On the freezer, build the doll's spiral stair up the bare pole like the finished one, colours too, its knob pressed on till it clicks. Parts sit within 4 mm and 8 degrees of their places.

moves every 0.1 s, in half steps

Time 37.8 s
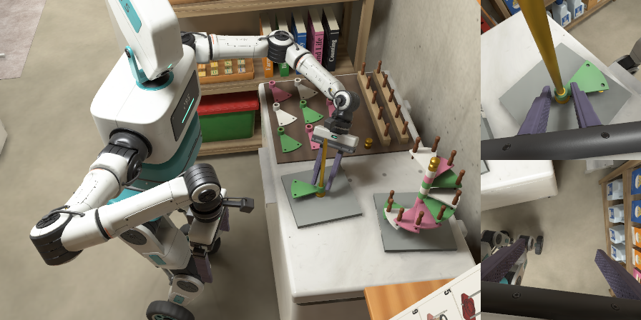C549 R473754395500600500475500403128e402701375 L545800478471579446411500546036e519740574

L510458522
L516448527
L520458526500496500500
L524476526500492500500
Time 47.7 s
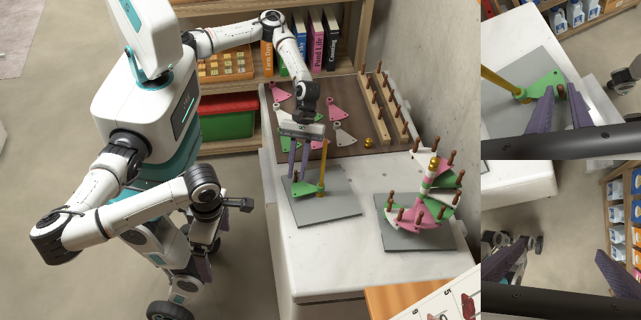C549 R473754395500600500475500403128e402701375 L526800485484579441404500526025e513736595

L502466508500500500503
L503448512
L504442515501500502504e496470514
L510456522500496500500
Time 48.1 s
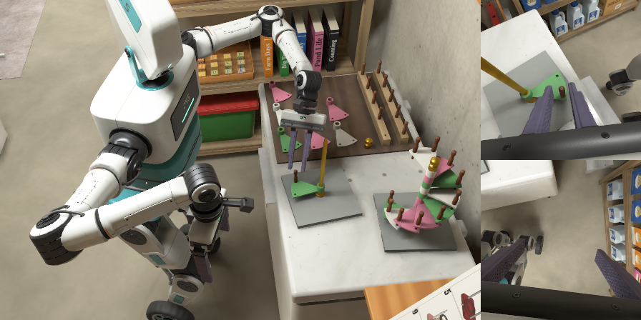C549 R473753395500600500475500403128e402701375 L527789488484579441403500526029e512731598

L517480529500490500503
L528498546500480500500
L541508563500470500500
L546514572500464500500
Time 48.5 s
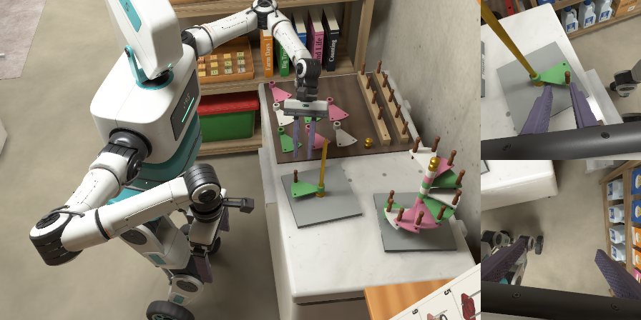C549 R473754395500600500475500403128e402701375 L533788497493579439401500512032e507730607

L546516574500464500506
L548516574500464500500
L548516574500464500503
L546514574500464500500
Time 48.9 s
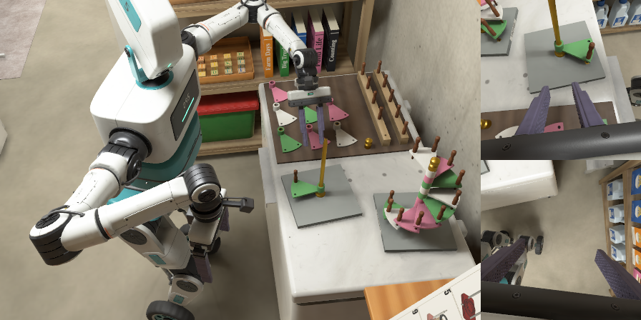C549 R473754395500600500475500403128e402701375 L544791514510579439401500484041e497731618

L546514574500462500503
L545514577500462500500
L545512577500464500503
L545512577502464499500e471496523
